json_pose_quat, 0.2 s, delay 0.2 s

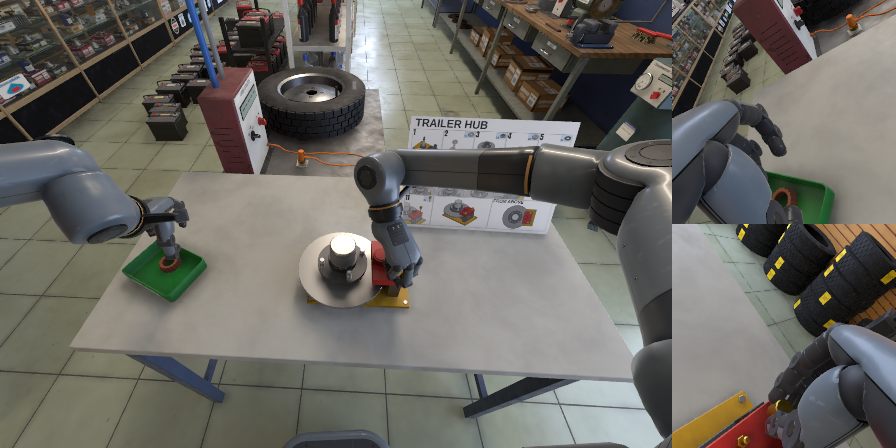R 440 -147 964, -1 1 -100, -93 -36 0, 9, tips 16 33 123, 24 58 125, 6 60 124, -14 43 57. L 490 304 1037, 1 0 -100, -97 -26 -1, 29, tips 18 -16 108, 27 -78 109, 6 -44 75, -13 -40 66. Head -2 49. Camera 128 -3 1481, 66 -2 -75, -4 -100 0
{"right": {"position": [0.440, -0.147, 0.964], "rotation": [0.001, -0.825, 0.565, 0.004], "gripper": 0.009, "thumb": [0.016, 0.033, 0.123], "index": [0.024, 0.058, 0.125], "middle": [0.006, 0.060, 0.124], "ring": [-0.014, 0.043, 0.057]}, "left": {"position": [0.490, 0.304, 1.037], "rotation": [0.005, -0.793, 0.610, -0.003], "gripper": 0.029, "thumb": [0.018, -0.016, 0.108], "index": [0.027, -0.078, 0.109], "middle": [0.006, -0.044, 0.075], "ring": [-0.013, -0.040, 0.066]}, "head": [-0.037, 0.851]}

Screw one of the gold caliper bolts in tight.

{"right": {"position": [0.441, -0.148, 0.964], "rotation": [0.004, -0.749, 0.663, 0.003], "gripper": 0.000, "thumb": [0.026, 0.083, 0.092], "index": [0.021, 0.026, 0.108], "middle": [0.006, 0.032, 0.108], "ring": [-0.013, 0.043, 0.057]}, "left": {"position": [0.490, 0.303, 1.037], "thumb": [0.018, -0.015, 0.108]}}
